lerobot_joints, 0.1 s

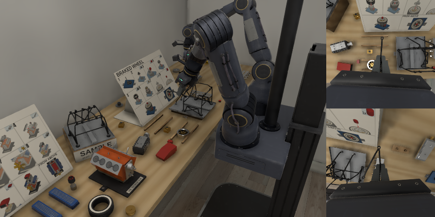R joints 1 29 -2 89 -21 63 -9, 502 -268 164, 0 0 -100, 28 -96 0, 3. L joints 11 13 50 129 -57 47 69, 371 89 196, 42 -5 -91, -11 -99 0, 3. Torso joints 502. Base. Camera -149 1066 751, 46 -73 -50, -85 -52 -3
{"right_j1.pos": 0.7, "right_j2.pos": 29.1, "right_j3.pos": -2.1, "right_j4.pos": 88.9, "right_j5.pos": -21.4, "right_j6.pos": 62.6, "right_j7.pos": -8.9, "right_grip.pos": 3, "left_j1.pos": 10.8, "left_j2.pos": 12.9, "left_j3.pos": 49.7, "left_j4.pos": 129.4, "left_j5.pos": -57.2, "left_j6.pos": 46.8, "left_j7.pos": 68.8, "left_grip.pos": 3, "t1.pos": 502.2, "forward.pos": 0.0, "left.pos": 0.0, "turn_left.pos": 0.0}

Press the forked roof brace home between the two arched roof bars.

{"right_j1.pos": 0.7, "right_j2.pos": 29.1, "right_j3.pos": -2.1, "right_j4.pos": 88.9, "right_j5.pos": -21.3, "right_j6.pos": 62.6, "right_j7.pos": -8.9, "right_grip.pos": 0, "left_j1.pos": -3.0, "left_j2.pos": 21.5, "left_j3.pos": 49.1, "left_j4.pos": 125.9, "left_j5.pos": -62.1, "left_j6.pos": 55.7, "left_j7.pos": 86.0, "left_grip.pos": 0, "t1.pos": 502.4, "forward.pos": 0.0, "left.pos": 0.2, "turn_left.pos": 0.0}
